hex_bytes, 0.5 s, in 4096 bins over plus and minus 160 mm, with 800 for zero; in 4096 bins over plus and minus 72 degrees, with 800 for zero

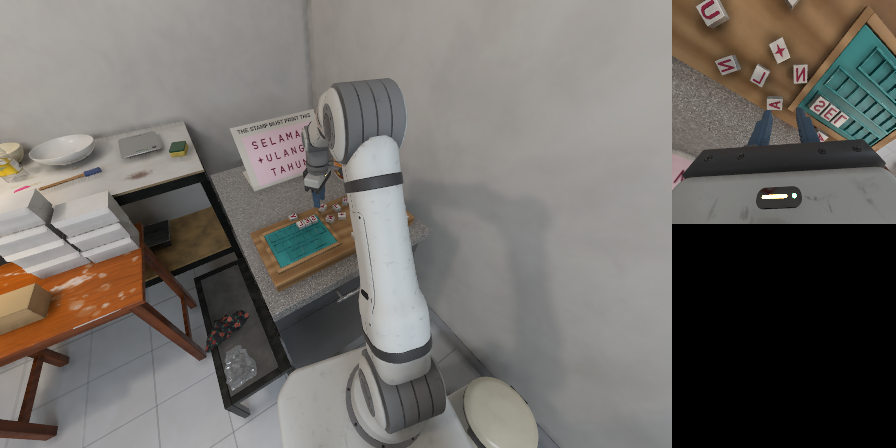R -57 544 639, -1 100 0, -32 0 -95, 34. Base. Head -17 46. Camera 637, 0 72 69, 100 0 0

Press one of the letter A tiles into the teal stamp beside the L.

83875989C80A8078BFB15800800800800800
